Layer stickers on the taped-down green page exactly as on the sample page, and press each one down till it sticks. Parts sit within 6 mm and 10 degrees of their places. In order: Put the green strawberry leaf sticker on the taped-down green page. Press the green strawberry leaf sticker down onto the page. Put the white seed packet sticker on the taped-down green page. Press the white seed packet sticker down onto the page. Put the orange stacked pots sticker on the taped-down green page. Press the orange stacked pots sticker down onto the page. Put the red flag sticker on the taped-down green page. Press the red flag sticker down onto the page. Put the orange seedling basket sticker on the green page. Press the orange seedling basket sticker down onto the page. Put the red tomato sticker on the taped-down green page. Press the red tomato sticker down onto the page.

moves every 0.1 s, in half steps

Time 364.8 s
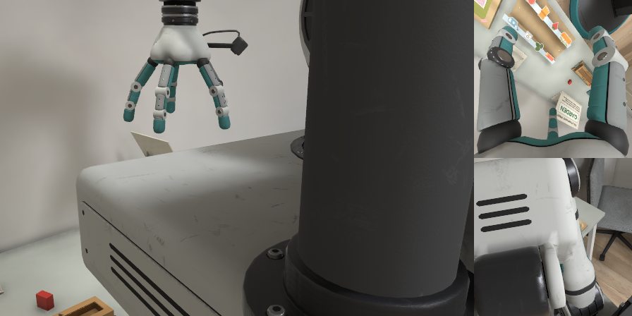C517 R476537437500600500422500437158t500410647i585472647m553573647r447573647l415472647e515415363

R502498498
B500497501
B498490503
B496480506
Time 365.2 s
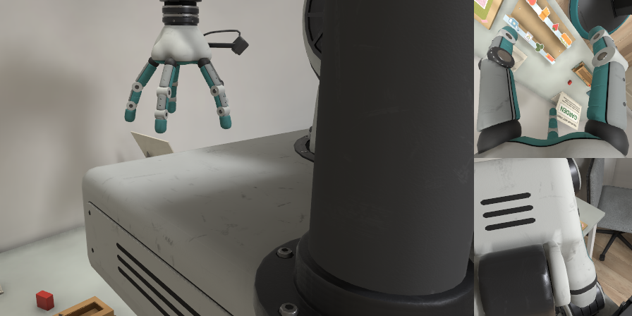C517 R477537437501600500422500437158t500410647i585472647m553573647r447573647l415472647e516415364

B495470508
B494460511
B493453513
B492447515
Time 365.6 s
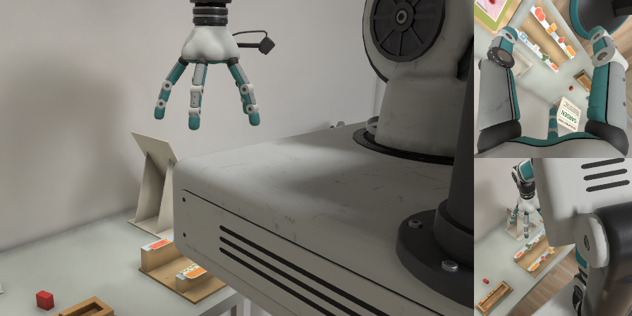C517 R490537445500600500425500434158t500410647i585472647m553573647r447573647l415472647e529415372

B491443516
B491441517
B491440517
B491440517
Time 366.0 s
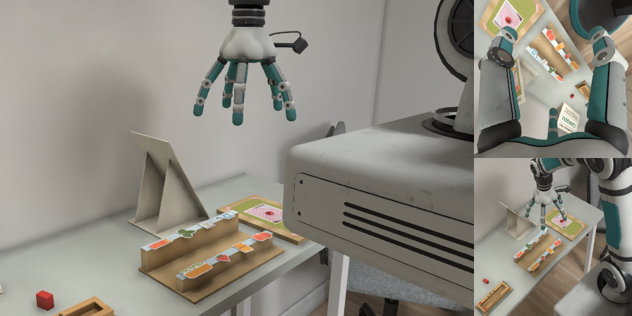C517 R506537456500600500428500431158t500410647i585472647m553573647r447573647l415472647e549415384

B491443516
B491447515
B492453513
B494460511
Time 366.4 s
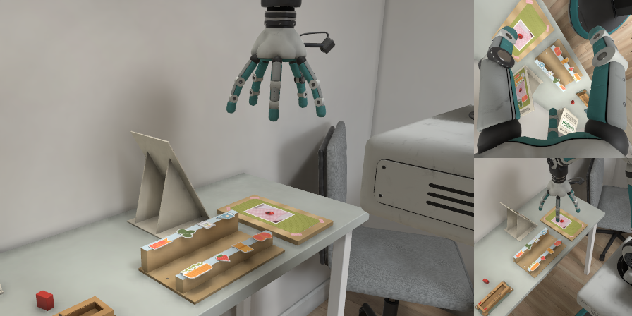C517 R521537466500600500431500427158t500410647i585472647m553573647r447573647l415472647e567415397

B495469509
B497479506
B498489503
hold
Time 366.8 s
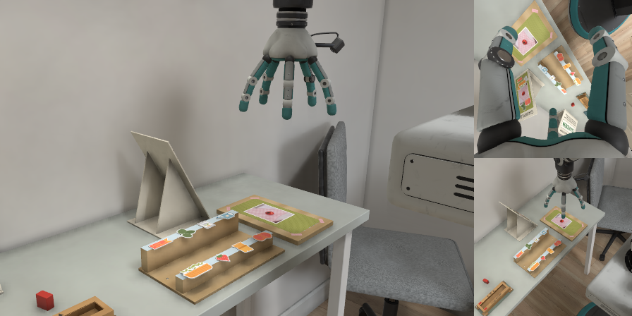C517 R525537470500600500432500426158t500410647i585472647m553573647r447573647l415472647e574415402

hold
hold
hold
hold
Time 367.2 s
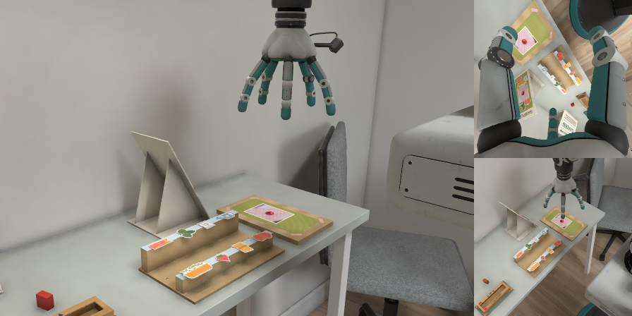C517 R525537469500600500432500426158t500410647i585472647m553573647r447573647l415472647e574415402

hold
hold
hold
R471508524499492504500
R439518551497484509500
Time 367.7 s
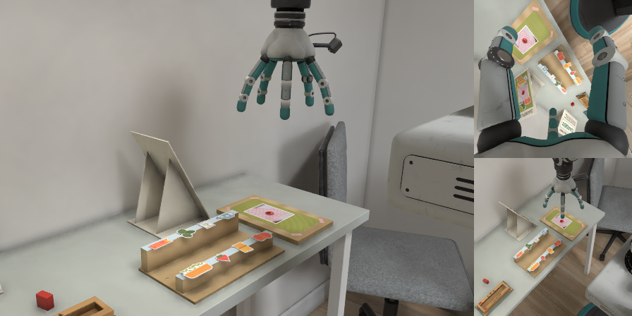C517 R523537471499600500434499425158t500410647i586472647m553573647r447573647l415472647e573416405

R416526569494478513500
R408528575493476515500
R405528578495476515500
R405528578497476516500
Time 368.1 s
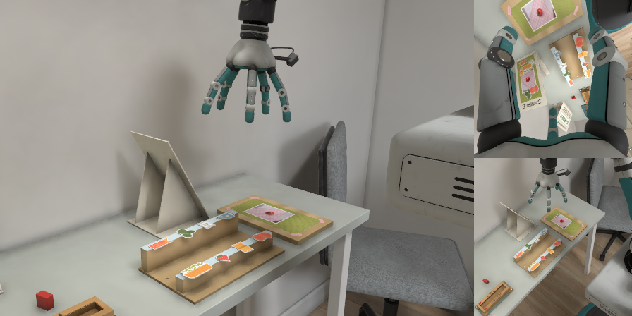C517 R502544487490599493448489415158t500410647i586472647m553573647r447573647l415472647e560428421

R403528578497474516500
R405528576495476515500
R420522564496480513500
R442516548498484512500
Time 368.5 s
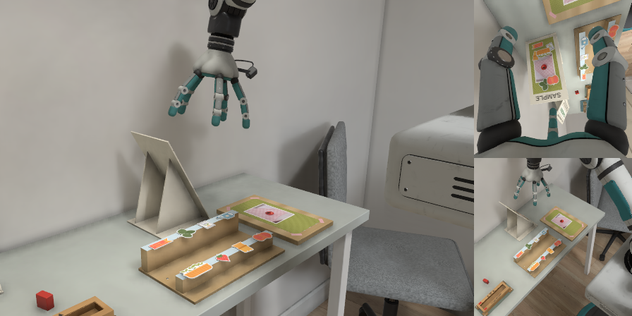C517 R482550503483598487466482408158t500410647i586472647m553573647r447573647l415472647e549449436

R470506526
R493500508
hold
hold
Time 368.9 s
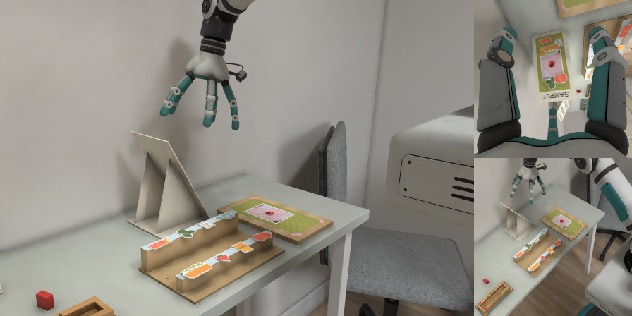C517 R477551506480597486470481407158t500410647i586472647m553573647r447573647l415472647e547454438

R503498499500500500500
hold
R511500487498516499500
R530502461497546497500
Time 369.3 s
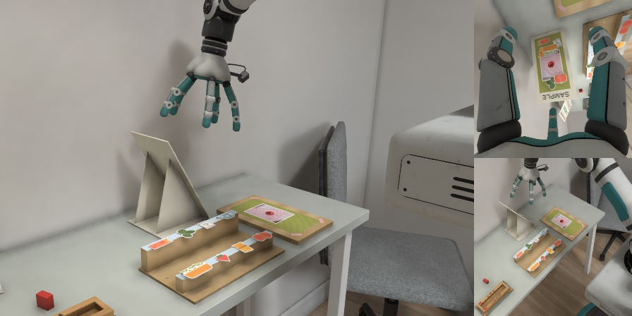C517 R479552504480597487460480410158t500410647i586472647m553573647r447573647l414472647e548452438

R547504442494568494500
R551504435494578492500
R545508433494580492500
R540510431492578493500
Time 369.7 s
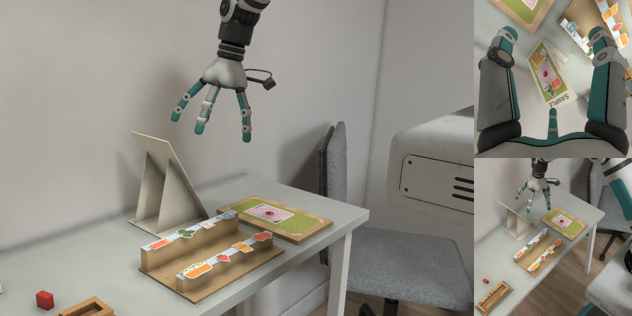C517 R489553490480598495416480449158t500410647i586472647m553573647r447573647l414472647e554437427

R532514428492578493500
R525516424492578491500
R515516423492578491500
R506518424492576493500
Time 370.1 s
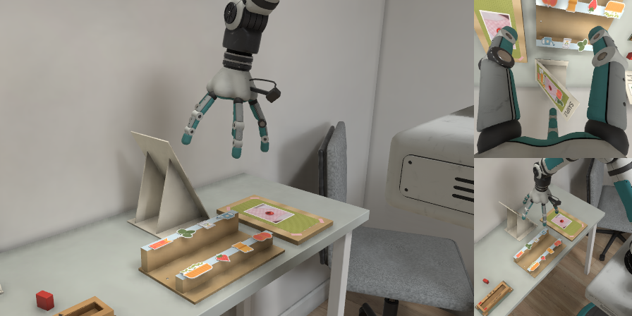C517 R493557474484599501401484506158t500410647i586472647m553573647r447573647l414472647e556429418

R497520427492576493500
R489522431494574492500
R482522433494572492500
R477522436494572494500
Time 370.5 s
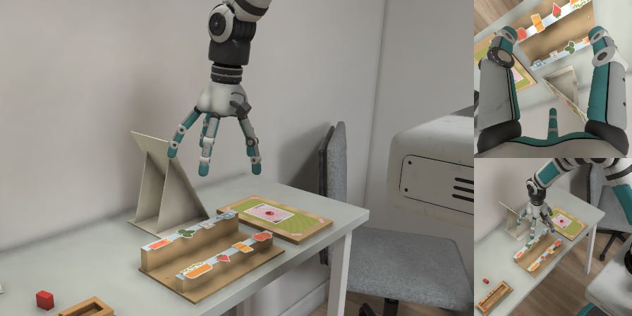C517 R490562459491600504419491558158t500410647i586472647m553573647r447573647l414472647e552427412

R472522438493572496500
R468522439492574493500
R465522440492576493500
R466522444494572494500
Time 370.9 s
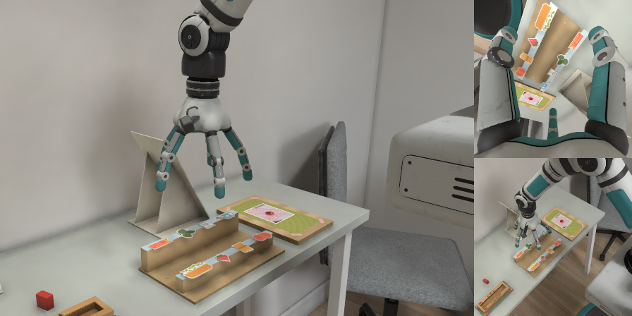C517 R483568445498600502463498593158t500410647i586472647m553573647r447573647l414472647e545430408

R471520448495564496500
R483510469496540499500
R497502489
hold
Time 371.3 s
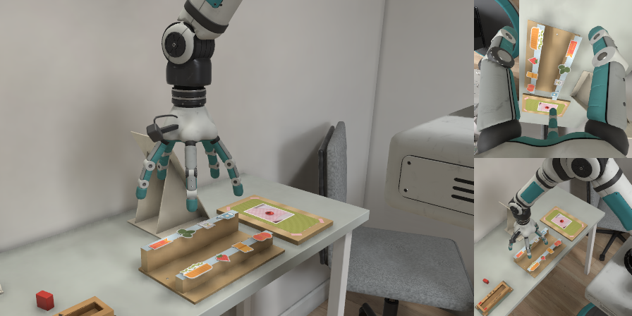C517 R479570440500600500486500599158t500410647i586472647m553573647r447573647l414472647e540433406

hold
R502498501500500500500
hold
Ri501500499l499500499
Ri508497496l492497496
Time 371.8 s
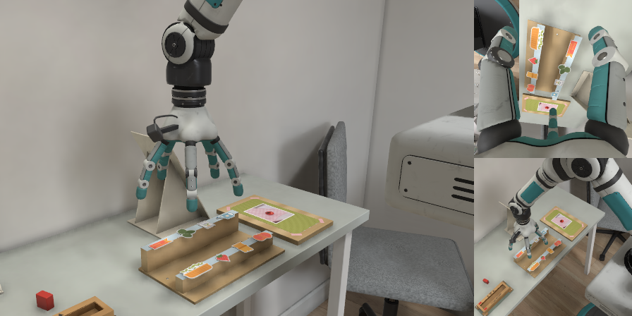C517 R479570440500600500486500599158t500410647i586472647m553573647r447573647l414472647e540433406

Ri516495491l484495491
Ri523493486l477493486
hold
Ri512496490l488496490
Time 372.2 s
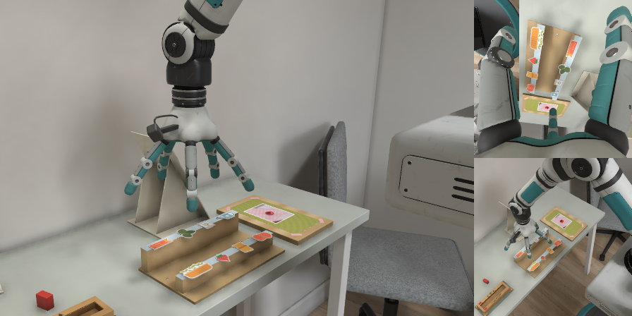C517 R479570440500600500486500599158t500410647i607465634m553573647r447573647l393465634e540433406

hold
hold
hold
R498494512t500503500m498497500r502497500
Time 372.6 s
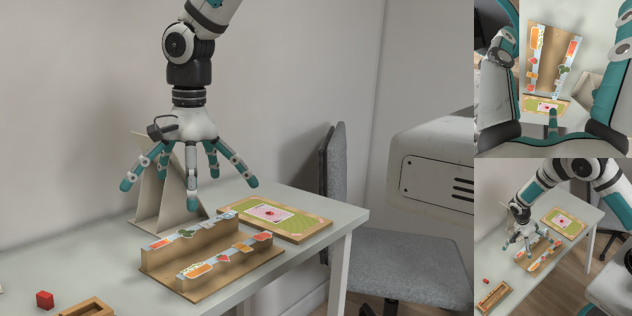C517 R479570440500600500486500599158t500410647i612464629m553573647r447573647l388464629e540433406

R494490523t500507500m496495500r504495500
R491494535500506500500t500509500m495493500r505493500
R488504542500510500500t500510500m494492500r506492500
R487524540502514501500t500509500m494492500r506492500
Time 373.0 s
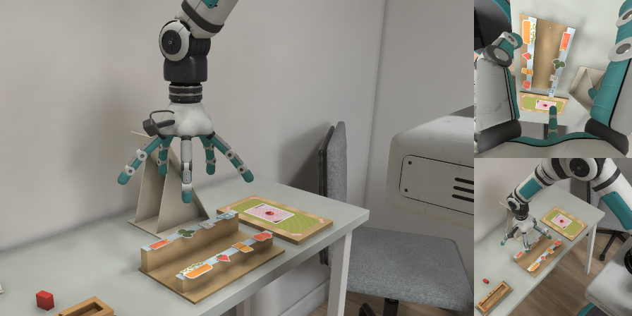C517 R477570447500600500490500599144t500420647i612464629m547565647r453565647l388464629e539436409

R489542532502516501500t500507500m494491500r506491500
R495554522502514501500t500505500m494491500r506491500
R498560512502514501500t500505500m494491500r506491500
R501560504502514501500t500506500m494491500r506491500
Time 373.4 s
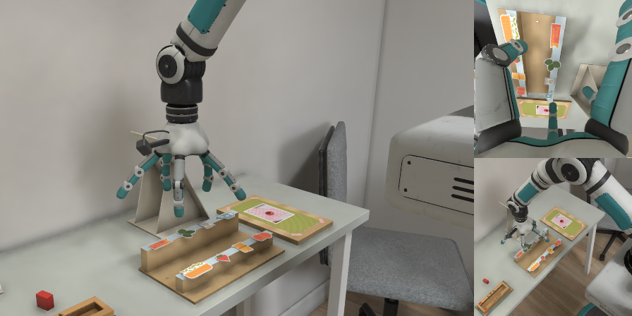C517 R475581452501600501501499600121t500429647i612464629m539554647r461554647l388464629e534444414

R502556501502514501500t500507500m493491500r507491500
R503550499502512501500t500508500m493491500r507491500
R503542499501508503500t500508500m493491500r507491500
R502530501t500508500m493491500r507491500
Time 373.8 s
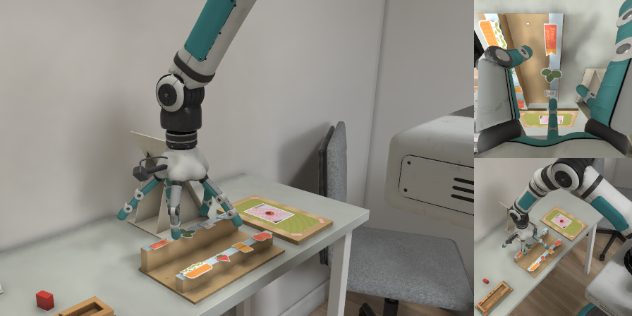C517 R474593452500600502510498599096t500438647i612464629m531543647r469543647l388464629e529451417

R504522501t500508499m493491497r507491497
R502518501t500509500m493491493r507491493
R503514499t500509500m493491490r507491490
R503506499t500510500m494491489r506491489
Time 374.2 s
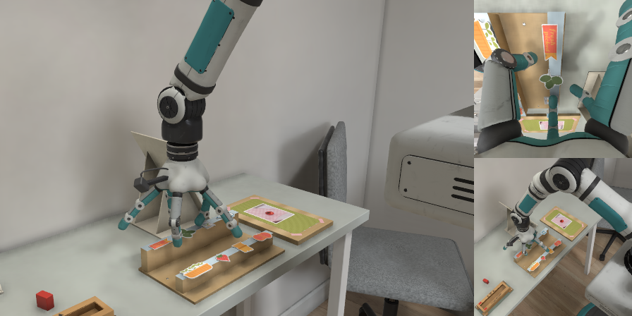C517 R474598452500600502510498599069t500449647i612464629m522531640r478531640l388464629e528454418

Rt500511495m497496494r503496494
Rt500511492m498497496r502497496
Rt500511488
Rt500509492
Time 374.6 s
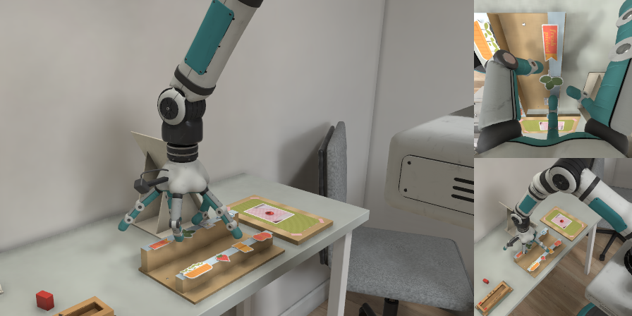C517 R474598452500600502510498599051t500464638i612464629m519526633r481526633l388464629e528455418

Rt500508498i500500501m497495497r503495497l500500501
R504496501t500496504m500499500r500499500
Rt500498499
R504496499t500503496m499498499r501498499
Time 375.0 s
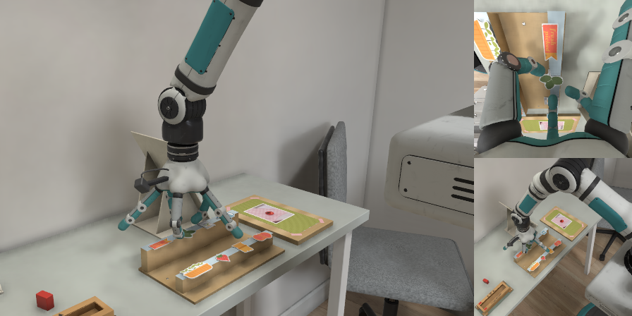C517 R475598452500600502510498599046t500466637i613463629m518524632r482524632l387463629e528454418

Rt500502496m500501500r500501500
Rt500502498
R502498501t500500499i500500499m501502501r499502501l500500499
R502502501
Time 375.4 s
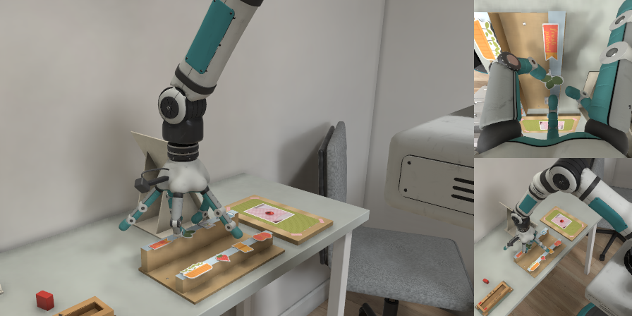C517 R475598452500600502510498599045t500469633i611464631m518525632r482525632l389464631e528454418

R504508501
R504512501l498499498
R504514501501500498500i502499498l498499498
R502512501
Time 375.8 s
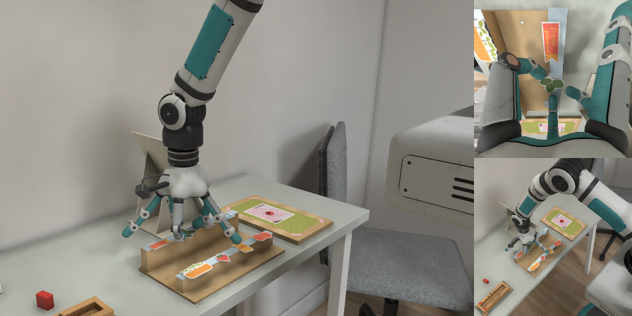C517 R475601452501600502510498599045t500469633i608465633m518525633r482525633l391464632e527456418

R502508501l496499496
R502504501i504499496
hold
Rl497499498
Ri502499498
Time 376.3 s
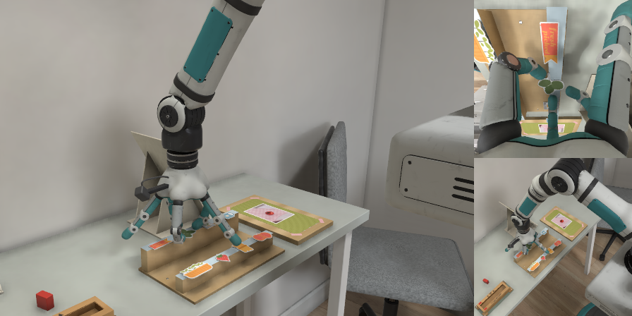C517 R475601453501600502510498599045t500469633i609465633m518525633r482524632l390464632e526457419

Rr500502502l497499497
Rl498499498
R504504499i504499496
hold
hold
Ri502499498r499503503
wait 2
R503500499i504499496r499503504
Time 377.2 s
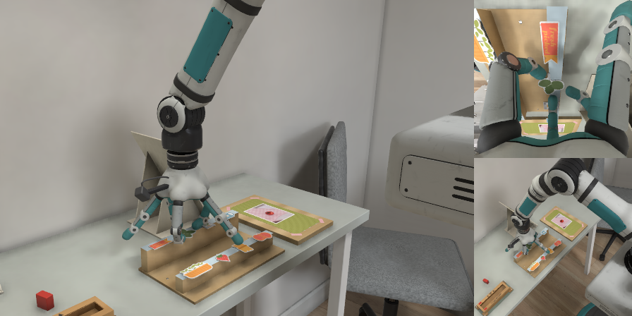C517 R475602453501600502510497599045t500469633i608465634m518525633r482524631l387463629e526457419

R503496499r499504504
Ri503499498
Ri505499496
Ri504499496
